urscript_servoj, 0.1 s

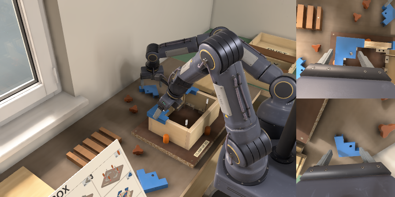R joints -3 70 23 49 -56 71 -102, 673 -115 48, 14 -15 -98, 71 71 -1, 87. L joints -27 25 -7 120 -54 29 63, 452 110 129, 41 0 -91, 0 -100 0, 81. Torso joints 463. Base. Camera -67 907 908, 48 -64 -60, -80 -60 1
servoj([-0.0492, 1.2238, 0.4071, 0.8508, -0.9771, 1.2369, -1.7846]) # right
rq_move(52) # right
servoj([-0.4761, 0.4281, -0.1211, 2.0951, -0.9369, 0.5126, 1.1042]) # left
rq_move(67) # left
set_torso([0.463])
set_base([0.000, 0.000, 0.0000])

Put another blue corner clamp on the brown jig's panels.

servoj([-0.0392, 1.2626, 0.3884, 0.8502, -0.9902, 1.1877, -1.7725]) # right
servoj([-0.3658, 0.3102, -0.0262, 2.0790, -0.7675, 0.6165, 0.8271]) # left
rq_move(53) # left
set_base([0.000, 0.000, -0.0002])
